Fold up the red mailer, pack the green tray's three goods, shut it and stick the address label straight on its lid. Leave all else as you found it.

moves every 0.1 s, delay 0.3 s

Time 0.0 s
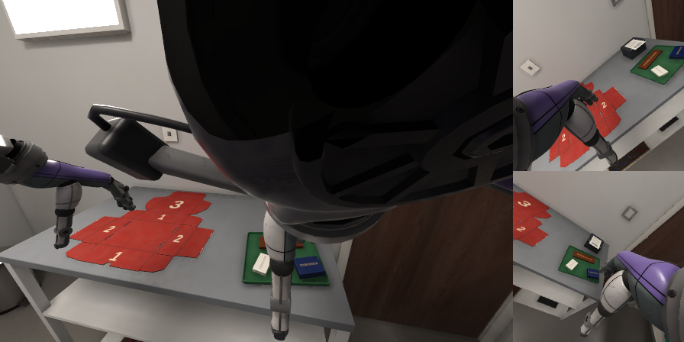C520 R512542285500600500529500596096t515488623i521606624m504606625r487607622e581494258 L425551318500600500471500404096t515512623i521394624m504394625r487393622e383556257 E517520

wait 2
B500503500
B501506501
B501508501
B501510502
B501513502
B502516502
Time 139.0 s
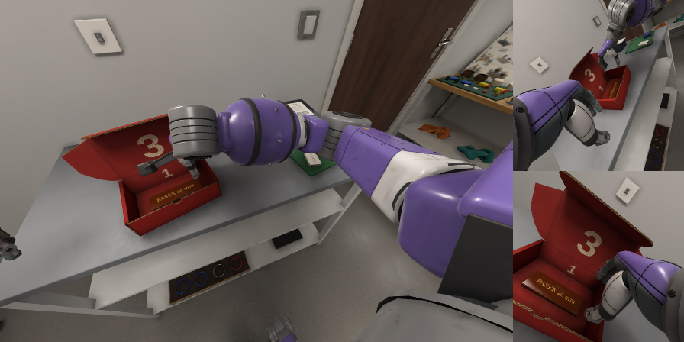C548 R463578330491599513446484583061t515509624i521584625m504585625r487585621e552551323 L410564260506598516471517406040t515481625i521425625m504426625r488425621e401559167 E467548

R548496528498499498500
R549497525498499499500
R550498522498499499500
R551498520499499499500
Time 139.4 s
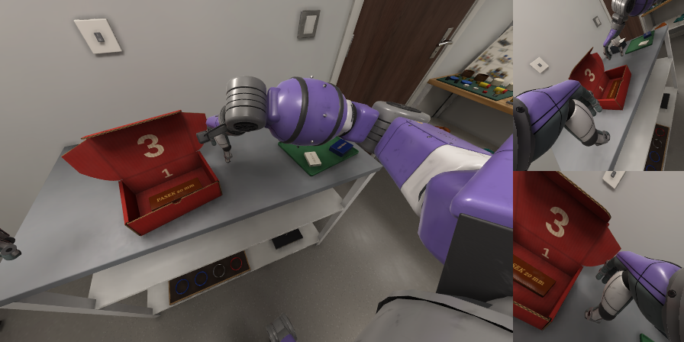C548 R483576343494599510445488583061t515509624i521585625m504585625r487585621e574546320 L410564260506598516471517406040t515481625i521425625m504426625r488425621e401559167 E467548

R552498518499499499500
R553499517499498499500
R552499516499498499500
R553499516499498499500
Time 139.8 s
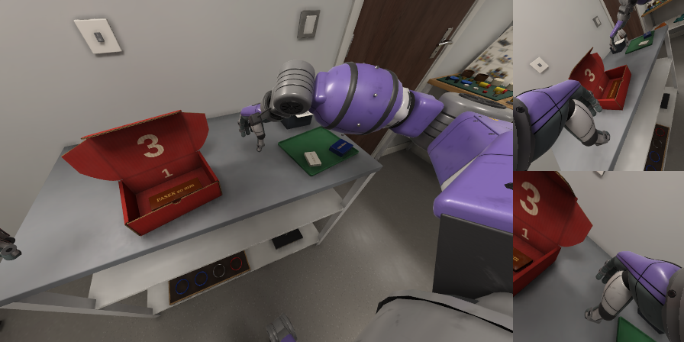C548 R505576352495600508443491582061t515509624i521585625m504585625r487585621e595537310 L410564260506598516471517406040t515481625i521425625m504426625r488425621e401559167 E467548

R553500516
R553500517499499499500
R553501516499498499500e516482477
R552501516499498499500
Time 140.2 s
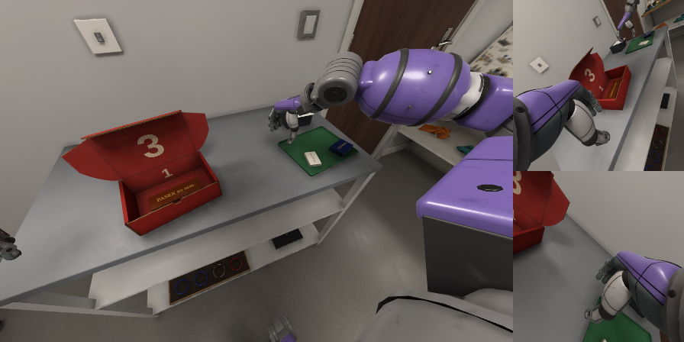C548 R528575359496600506441492580061t515509624i521585625m504585625r487585621e609526298 L410564260506598516471517406040t515481625i521425625m504426625r488425621e401559167 E467548

R554501517499498499500
R553502516
R552502515499498499500
R552501515499498499500
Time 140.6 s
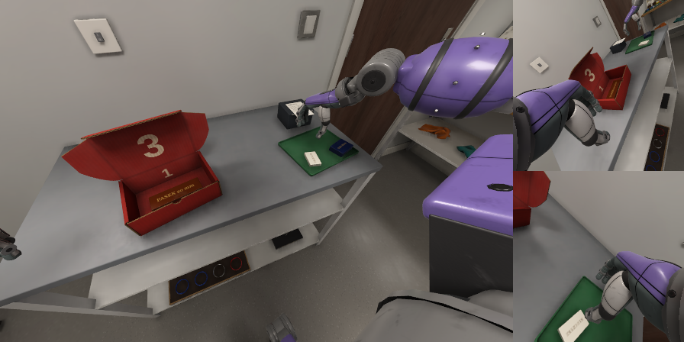C548 R548575365497600505439494579061t515509624i521585625m504585625r487585621e614520290 L410564260506598516471517406040t515481625i521425625m504426625r488425621e401559167 E467548

R553502516499498499500
R553502516499498499500
R548502515499498499500
R529501509
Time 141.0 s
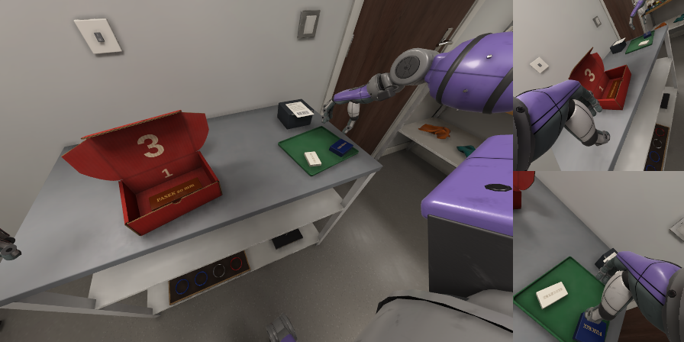C548 R573576373497600503437496577061t515509624i521585625m504585625r487585621e616518285 L410564260506598516471517406040t515481625i521425625m504426625r488425621e401559167 E467548

R511500503
hold
hold
R496518498
